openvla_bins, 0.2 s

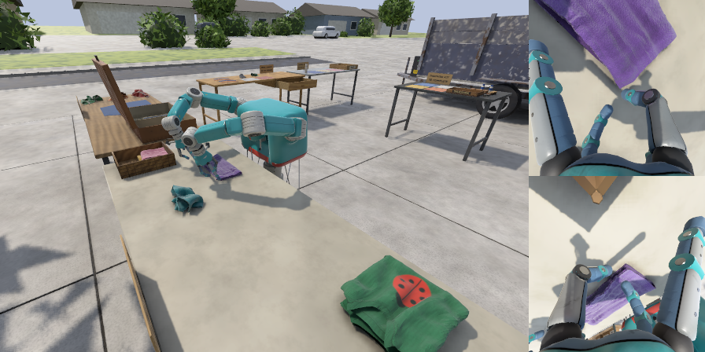R -415 -114 1407, 29 73 62, 77 -56 31, 22, tips 0 -18 123, 96 0 109, 0 18 123, -96 0 108. L -260 -17 1234, 29 73 62, 76 -57 31, 21, tips 0 18 123, 97 0 108, 0 -17 123, -92 0 112. Base. Camera 640, -1 -87 -49

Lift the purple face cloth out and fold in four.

128 126 129 124 122 125 102 128 119 128 128 128 128 128 137 128 128 128 128 130 127 128 126 122 125 89 128 134 128 128 128 128 128 122 128 128 128 128 128 128 128
